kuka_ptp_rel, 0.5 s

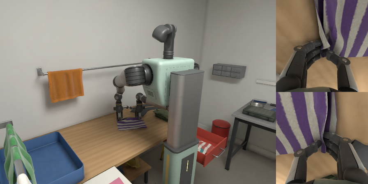R joints 13 -4 -16 84 5 -94 31, 536 -106 797, 4 2 -100, 94 -35 3, 1, tips 0 -9 143, 23 11 146, 0 10 146, -23 9 145. L joints 75 -7 -128 31 -57 23 113, 622 61 798, -5 -2 -100, -90 44 3, 1, tips 0 10 143, 23 -9 146, 0 -9 146, -23 -9 145. Torso joints 834. Base. Camera -720 741 1550, 79 -53 -30, -55 -83 1

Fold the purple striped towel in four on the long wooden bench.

R: PTP_REL {A1 -0.48, A2 0.13, A3 -0.28, A4 2.34, A5 0.13, A6 -1.61, A7 0.12}
R: GRIP(0.0)
R: SET_thumb({thumb_x 0.0, thumb_y 14.4, thumb_z -9.1})
R: SET_index({index_x 0.0, index_y -8.4, index_z -3.4})
R: SET_middle({middle_x 0.0, middle_y -9.2, middle_z -4.1})
R: SET_ring({ring_x 0.0, ring_y -8.2, ring_z -4.3})
L: PTP_REL {A1 2.30, A2 6.40, A3 5.74, A4 12.02, A5 0.49, A6 -8.40, A7 2.08}
L: GRIP(0.0)
L: SET_thumb({thumb_x 0.0, thumb_y -15.7, thumb_z -9.4})
L: SET_index({index_x 0.0, index_y 9.3, index_z -4.2})
L: SET_middle({middle_x 0.0, middle_y 9.6, middle_z -4.3})
L: SET_ring({ring_x 0.0, ring_y 9.4, ring_z -3.8})
